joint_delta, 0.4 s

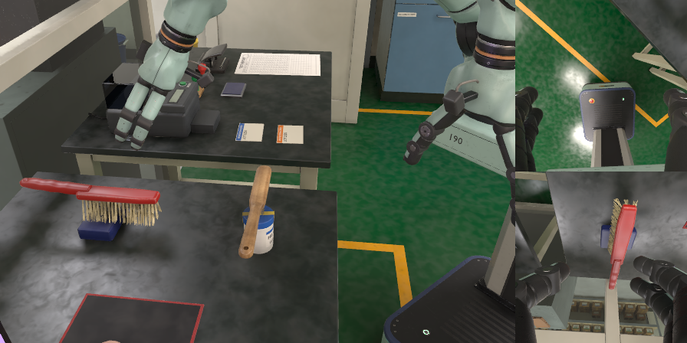R joints 1 44 -13 64 -49 57 -55, 801 -470 1020, 33 -34 -88, 70 71 -1, 80, tips 0 -52 177, 15 50 178, -15 50 178. L joints -30 30 -2 99 -39 73 109, 531 32 1046, 0 0 -100, 0 -100 0, 152, tips 0 92 177, 15 -91 178, -15 -91 178. Torso joints 505. Camera 1115 310 1442, -50 -67 -55, -79 61 -1

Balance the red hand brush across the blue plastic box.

done
